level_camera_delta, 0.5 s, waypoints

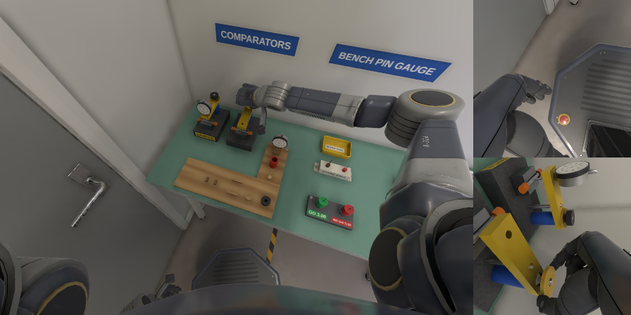R 50 529 577, 21 76 61, -94 0 33, 22, tips 14 22 124, 15 72 125, 6 45 63, -10 43 56, -22 42 51. L -211 918 -80, 58 74 -34, 51 -66 -55, 96, tips 15 12 123, 21 -106 124, 4 -106 125, -13 -107 122, -28 -104 102. Base. Head -4 58. Camera 1514, 0 85 53, 100 0 0

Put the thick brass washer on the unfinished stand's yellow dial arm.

R500512500500500500485t500513497i502487497m500499500r500500500l501499501 L500500500m500500500 B500500500 E500500
